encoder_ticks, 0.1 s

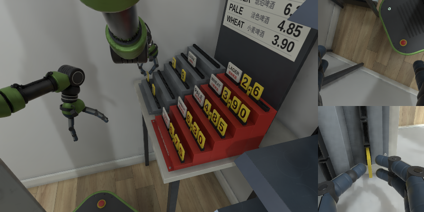R joints -38 43 45 -35 -78 -96, 625 138 83, -2 10 -99, -75 65 8, 13, tips 0 -16 145, 12 15 147, -12 14 146. L joints 3 -29 114 2 -110 -40, 241 165 -28, 14 -44 -89, -83 43 -35, 126, tips 0 75 145, 12 -74 147, -12 -74 147. Torso joints 669. Base. Camera -70 -391 549, 65 43 -62, 55 -83 1
1620,2538,2556,1654,1156,959,13,0,-16,145,12,15,147,-12,14,146,2086,1716,3343,2072,796,1590,126,0,75,145,12,-74,147,-12,-74,147,669,0,0,2048

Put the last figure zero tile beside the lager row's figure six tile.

1621,2543,2524,1651,1179,975,8,0,-12,144,12,11,146,-12,10,145,2086,1716,3343,2071,796,1591,126,0,75,145,12,-74,147,-12,-74,147,669,0,0,2048
